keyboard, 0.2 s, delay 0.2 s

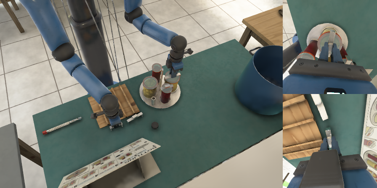R -140 971 454, 1 100 1, 38 0 -92, 15. L 173 873 713, 0 100 0, 32 -1 -95, 15. Base. Camera 1013, 0 83 55, 100 0 0

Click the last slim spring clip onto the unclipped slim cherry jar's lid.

R> x15 L> r6 x15
